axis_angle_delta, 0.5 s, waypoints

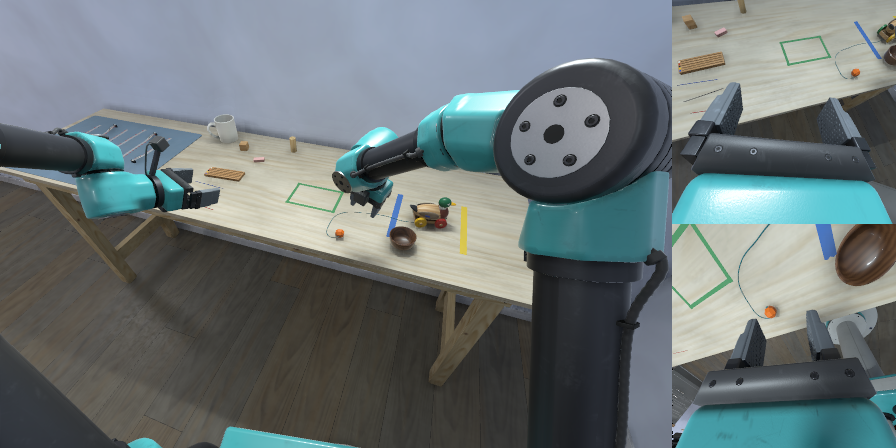R 639 11 139, 25 7 -97, -45 -88 -18, 52. L 570 411 210, 80 -42 -43, -51 -85 -10, 94. Camera 51 11 644, 70 9 -70, 13 -99 0

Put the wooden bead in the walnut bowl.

right position: -1.4 6.9 -3.0; rotation: -0.41 -0.17 0.90 20.7
left position: 0.0 0.0 0.0
